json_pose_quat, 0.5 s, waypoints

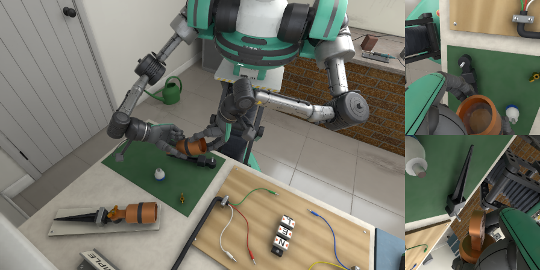R 463 -108 953, 7 97 -21, -84 -6 -55, 32, tips 26 25 123, 23 70 125, 5 75 124, -10 43 56, -22 42 51. L 444 -73 982, 36 -77 -53, 43 -37 83, 59, tips 15 -7 124, 23 -83 126, 6 -80 125, -10 -43 56, -22 -42 51. Base. Camera 857 70 1481, -66 -21 -72, -33 94 3
{"right": {"position": [0.463, -0.108, 0.953], "rotation": [0.565, -0.674, 0.391, 0.273], "gripper": 0.032, "thumb": [0.026, 0.025, 0.123], "index": [0.023, 0.070, 0.125], "middle": [0.005, 0.075, 0.124], "ring": [-0.010, 0.043, 0.056], "little": [-0.022, 0.042, 0.051]}, "left": {"position": [0.444, -0.073, 0.982], "rotation": [0.482, 0.826, 0.287, 0.050], "gripper": 0.059, "thumb": [0.015, -0.007, 0.124], "index": [0.023, -0.083, 0.126], "middle": [0.006, -0.080, 0.125], "ring": [-0.010, -0.043, 0.056], "little": [-0.022, -0.042, 0.051]}, "base": [0.000, 0.000, 0.000]}

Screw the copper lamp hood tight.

{"right": {"position": [0.463, -0.109, 0.954], "rotation": [0.658, -0.639, 0.363, 0.166], "gripper": 0.017, "thumb": [0.017, 0.058, 0.110], "index": [0.021, 0.054, 0.120], "middle": [0.005, 0.053, 0.116], "little": [-0.021, 0.041, 0.052]}, "left": {"position": [0.426, -0.038, 1.006], "rotation": [0.483, 0.769, 0.418, -0.027], "gripper": 0.086, "thumb": [0.015, 0.004, 0.124], "index": [0.023, -0.097, 0.126], "middle": [0.006, -0.097, 0.125], "ring": [-0.010, -0.040, 0.065], "little": [-0.021, -0.038, 0.058]}}
